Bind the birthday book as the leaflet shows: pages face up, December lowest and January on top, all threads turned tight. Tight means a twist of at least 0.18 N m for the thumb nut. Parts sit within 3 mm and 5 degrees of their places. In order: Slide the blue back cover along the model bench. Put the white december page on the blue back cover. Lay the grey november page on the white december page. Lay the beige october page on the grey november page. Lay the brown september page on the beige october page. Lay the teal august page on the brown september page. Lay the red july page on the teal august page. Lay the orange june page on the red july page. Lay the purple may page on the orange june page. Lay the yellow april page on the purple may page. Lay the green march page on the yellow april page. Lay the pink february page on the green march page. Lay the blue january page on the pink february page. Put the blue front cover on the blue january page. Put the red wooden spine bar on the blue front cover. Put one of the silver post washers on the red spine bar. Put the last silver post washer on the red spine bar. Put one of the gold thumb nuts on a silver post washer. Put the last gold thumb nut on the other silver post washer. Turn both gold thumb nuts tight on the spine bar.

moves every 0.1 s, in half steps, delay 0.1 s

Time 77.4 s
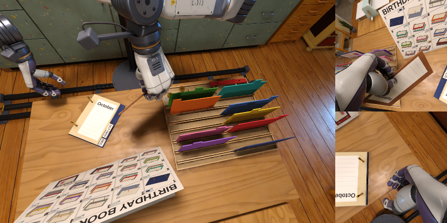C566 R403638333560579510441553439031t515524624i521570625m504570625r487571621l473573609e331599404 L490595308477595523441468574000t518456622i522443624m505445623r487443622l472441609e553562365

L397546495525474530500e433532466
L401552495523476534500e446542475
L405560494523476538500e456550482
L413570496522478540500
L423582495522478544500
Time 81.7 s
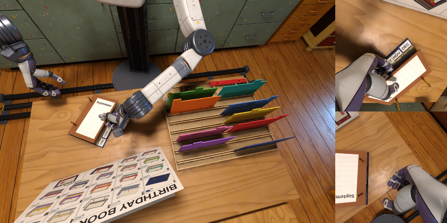C566 R403637334560579510441553439031t515524624i521570625m504570625r487571621l473573609e331599404 L447650307410533527474408528021t517470624i522431625m505437624r487435621l472431609e537606365

Lm499491502r501495500
Lt499501500m499491502r501495501
Lm499490502
L502506500m499490502
L506506499m499489502r499497501
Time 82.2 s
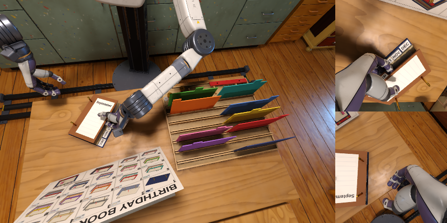C566 R403637334560579510441553439031t515524624i521570625m504570625r487571621l473573609e331599404 L447650307410533527474408529025t515473624i521432625m504434624r488431622l472430609e537606365

L510506497m499489503r499498500
L521504492500502498500r499500500
L535500487499502492500m499489502r500502499
L545482484497502486500m499496501r500503500
L549462484494506478500m500504499
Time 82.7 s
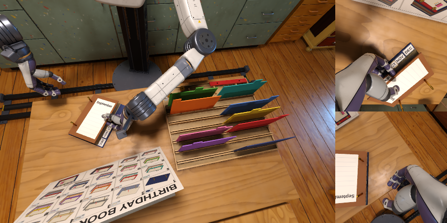C566 R403638333560579510441553439031t515524624i521570625m504570625r487571621l473573609e331599404 L452650305411537528471409529031t515473624i521432625m503423627r487430622l472430609e538605365

L551438487489508471500m501509499
L554418497489510465500
L563404506487512463500m501505499e533420491
L576402517487514463500
L588408524487514465500
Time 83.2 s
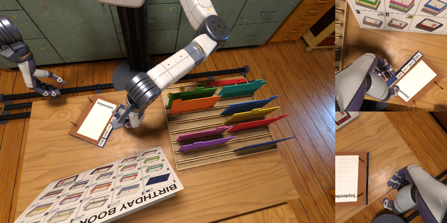C566 R403638333561579510441553439031t515524624i521570625m504570625r487571621l473573609e331599404 L467632304427562529451423540026t515474624i521433625m504432626r487432622l472430609e544591363

L597420530487514467500
L603430531487516467500
L609440534485518469500
L612450536485518471500
L616458538486518473500
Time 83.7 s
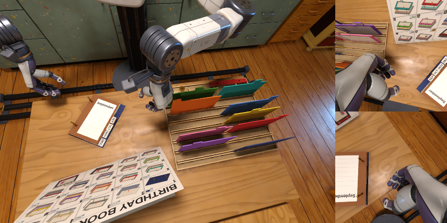C566 R403638333561579510441553439031t515524624i521570625m504570625r487571621l473573609e331599404 L494614312452583528438445556026t515474624i521433625m504432625r487432622l472430609e559577368

L616466538486518475500e572474564
L618470538486520477500e573474572
L620476538486522479500
L620482540484522479500
L620486540484522481500
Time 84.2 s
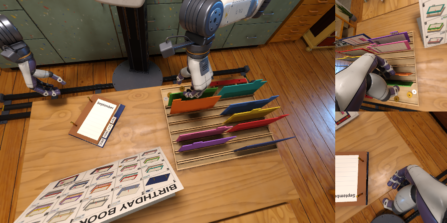C566 R403638333561579510441553439031t515524624i521570625m504570625r487571621l473573609e331599404 L525607322475594522440467573026t515474624i521433625m504432625r487432622l472430609e577571386

L620492540484524483500
L624496537485524485500
L622498537485524487500
L624502539485526489500
L622508539485528491500
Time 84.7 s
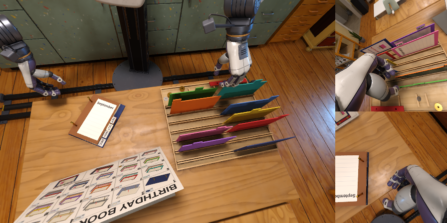C566 R403638333561579510441553439031t515524624i521570625m504570625r487571621l473573609e331599404 L557605331492599512454486588026t515474624i521433625m504432625r487432622l472430609e591570414

L622516537487528493500
L622522535487528493500
L609532530490524495500e500492586
L587542524492520497500e498498562
L558544517494514499500
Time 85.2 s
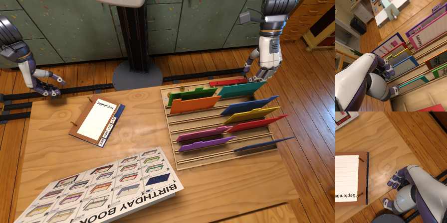C566 R403638334561579510441553439031t515524624i521570625m504570625r487571621l473573609e331599404 L587611340499600503475497597026t515474624i521433625m504432625r487432622l472430609e594567443

L529538507496508498500
L508526503
L500512500
hold
hold
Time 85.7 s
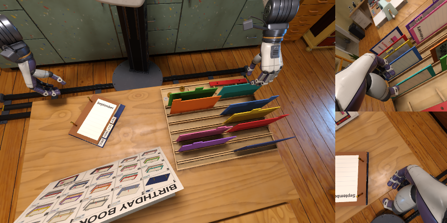C566 R403638333561579510441553439031t515524624i521570625m504570625r487571621l473573609e331599404 L592618342500600500480500598026t515474624i521433625m504432625r487432622l472430609e594567448

hold
L500520500t500496500i500505500m500505500r500506500l501505500
L498542500
L498558502t500496500i500505500m500505500l500505500
L498560502t500497499i500502499m500501499
L500544502t501488497i500506498m500503499l500501500
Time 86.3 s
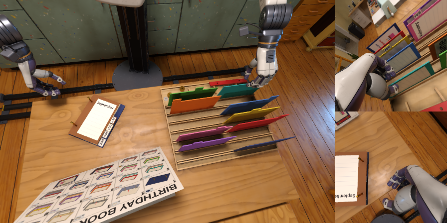C566 R403638333560579510441553439031t515524624i521570625m504570625r487571621l473573609e331599404 L592625342500600500480500598017t515470624i521438625m504437625r487438622l473435609e594566448

L500524502t500497499i500502500m500501500
L500508500t501490497i500505499m500503499
Lt499505502i500497501m500499501
L500500500
hold
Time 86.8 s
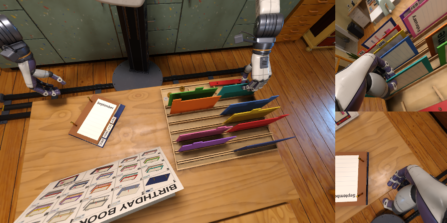C566 R403638333560579510441553439031t515524624i521570625m504570625r487571621l473573609e331599404 L592631342500600500480500598005t516461622i521442624m504440624r487438622l473436609e594566447

hold
Lt501488498i500509498m500509497r500505500l500505500
Lt504478493i500511496m500511495
Lt504478493i500511496m500511495
Lt505477489i499511495m501510494
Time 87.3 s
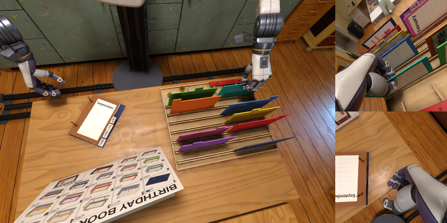C566 R403638333560579510441553439031t515524624i521570625m504570625r487571621l473573609e331599404 L592631342500600500480500598000t516459623i521445624m504444623r487442622l472439609e594566447

Lt505474486
Lt504475486
Lm500511494
hold
Lr501500499
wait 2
L500486500
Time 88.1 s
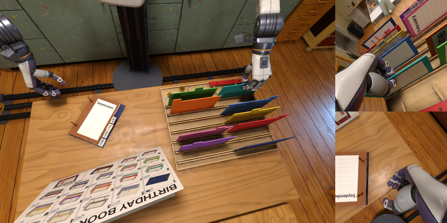C566 R403638333560579510441553439031t515524624i521570625m504570625r487571621l473573609e331599404 L592631342500600500480500598000t517457622i521444624m505444623r488442621l472441609e594566447

L500468500
L500436500
L498408500e499506510
L498382500e500510502
L496372498
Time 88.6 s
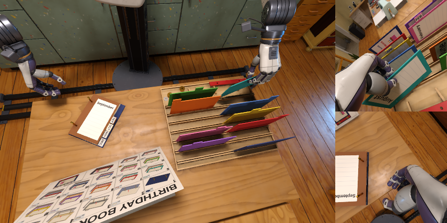C566 R403638333560579510441553439031t515524624i521570625m504570625r487571621l473573609e331599404 L592616342500600500480500598000t518456622i521443624m505446622r488443621l472441609e594566449

L483372493502498500500
L463384489502496502500
L422418481504490502500
L387458472508484501500
L366486466512476503500
